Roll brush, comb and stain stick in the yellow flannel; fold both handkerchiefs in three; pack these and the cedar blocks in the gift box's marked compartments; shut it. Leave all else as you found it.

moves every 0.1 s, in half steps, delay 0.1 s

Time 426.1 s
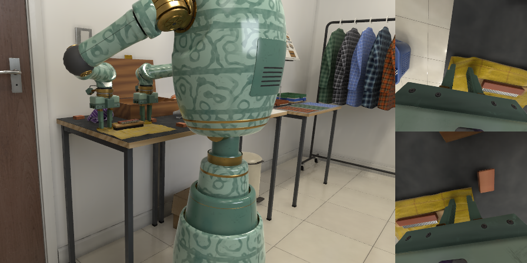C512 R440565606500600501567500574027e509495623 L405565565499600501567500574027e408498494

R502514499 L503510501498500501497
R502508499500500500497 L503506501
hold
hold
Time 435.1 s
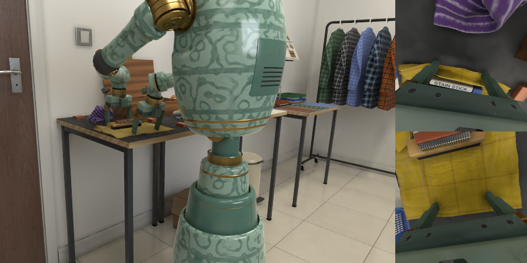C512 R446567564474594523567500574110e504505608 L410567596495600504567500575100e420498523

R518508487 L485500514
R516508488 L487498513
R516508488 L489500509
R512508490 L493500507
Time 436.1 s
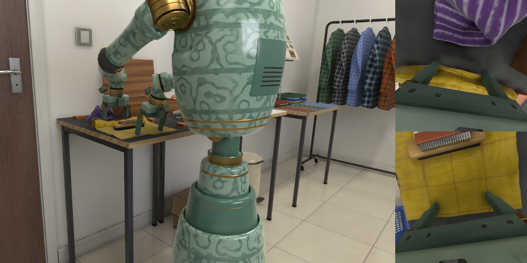C512 R450567561474594523567500574110e505507607 L407567599495600505567500575100e423496528

R508504495 L497502502
R511504491 L496502505
R511506491499500498500 L496502505
R511506491 L496502505
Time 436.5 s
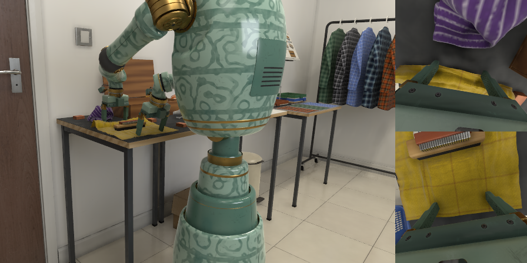C512 R451567559475594523567500574110e505507607 L406567600495600504567500575100e423496529

R514506491 L493502504
R514506491 L493500504
R512506493 L494502506
R508506495
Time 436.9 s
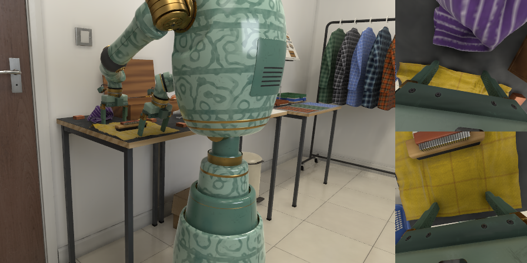C512 R453567558475594523567500574110e505507607 L405567601495600504567500574100e424495530

hold
hold
hold
R503490498 L500494500
R503472501 L500488500503502501500
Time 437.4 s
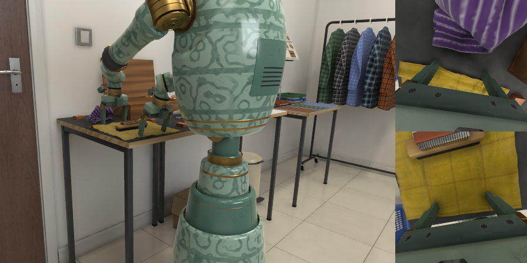C512 R454567557475594523567500574110e505508606 L404567601495600504567500575100e425495531

R498454515497498499500 L499480498
R494448532496498498500 L501476497
R490458551497500495500 L498474497
R487476562497500495500 L497476495
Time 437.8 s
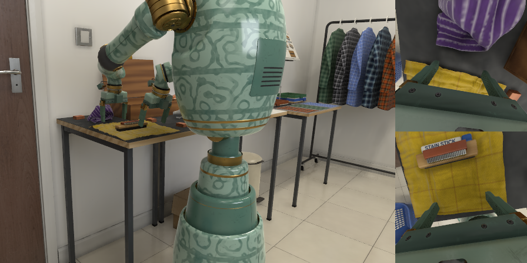C512 R453558562476595521566501575110e505503611 L404563601494600505567500574100e423494529

R492490540498500497500 L498484497
R497496514
hold
R502500499500500500500
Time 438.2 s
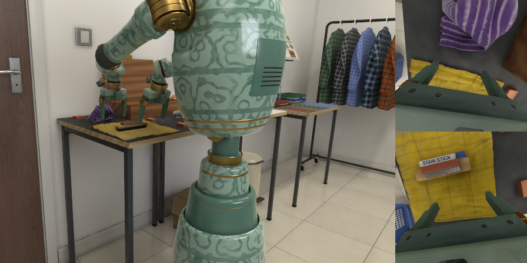C512 R452556570478596519566500575110e507500617 L404560601495600505567500574100e421493528

R500500504500500500494 L499500498500500500494
R495494529498500497500 L495494492501500502500
R487486558495500496494 L489490486501500502494
R483484570495500496500 L486492481501500502500
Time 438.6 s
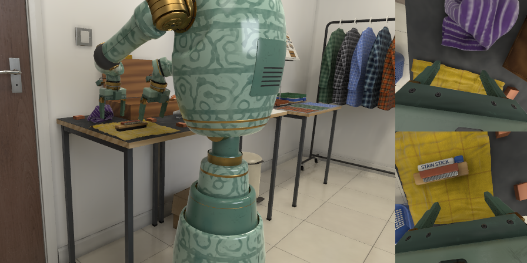C512 R451555574480596518566500575097e508499619 L403559599494600506567500574088e420493526

R481484571495500496494 L484496479501500502494
R472490565495500496500 L483498477501500502500
R461496562496500493494 L484500479501500502494
R452498559497500495500 L483500480501500502500
